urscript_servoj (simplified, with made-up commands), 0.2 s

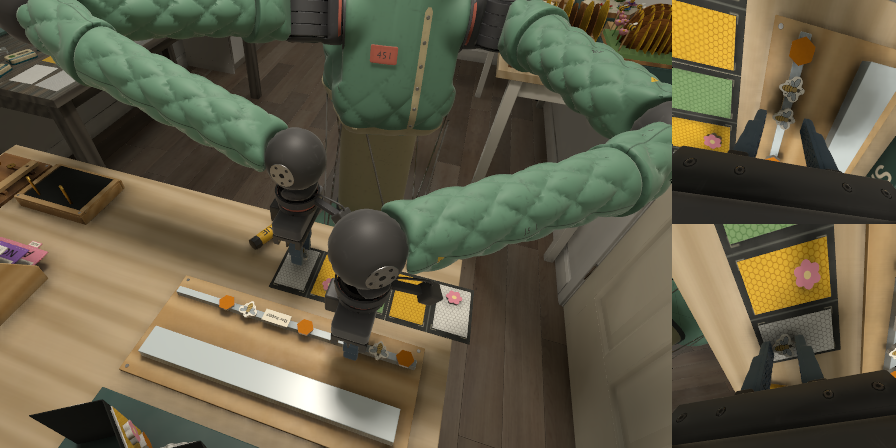R joints 111 51 -115 122 -84 76 -6, 651 -211 31, 0 0 -100, 96 -28 0, 28. L joints 93 15 -92 84 93 -89 -37, 823 -114 45, -1 0 -100, 96 -29 -1, 43. Torso joints 543. Camera 1097 -152 585, -68 0 -73, -2 100 3
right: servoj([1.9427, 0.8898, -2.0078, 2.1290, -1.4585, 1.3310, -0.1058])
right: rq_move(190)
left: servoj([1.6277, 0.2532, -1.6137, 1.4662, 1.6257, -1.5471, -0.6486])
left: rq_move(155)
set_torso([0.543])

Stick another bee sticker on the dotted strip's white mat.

right: servoj([1.9394, 0.8895, -2.0067, 2.1300, -1.4607, 1.3271, -0.1029])
right: rq_move(216)
left: servoj([1.6274, 0.2516, -1.6135, 1.4656, 1.6215, -1.5441, -0.6476])
